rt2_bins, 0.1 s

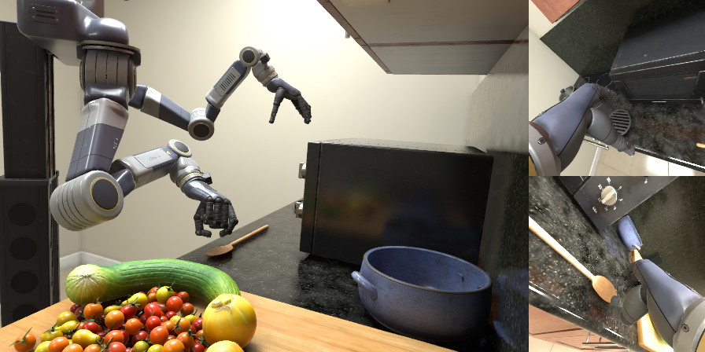R 307 -312 36, -6 -39 -92, 69 -68 24, 11, tips 17 28 107, 17 66 108, 6 43 74, -10 40 66, -21 39 60. L 607 -4 314, 4 -17 -98, -98 21 -8, 96, tips 15 12 123, 21 -106 124, 4 -106 125, -13 -107 122, -28 -104 102. Camera 119 -1116 309, 34 93 -15, 94 -34 6

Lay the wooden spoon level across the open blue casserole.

0 130 130 131 129 126 129 224 128 128 128 128 128 128 128 128 128 128 128 128 128 128 128 128 128 128 128 128 128 0 128 128 128 128 128 128 128 128 128 128 128 128 128 128 128
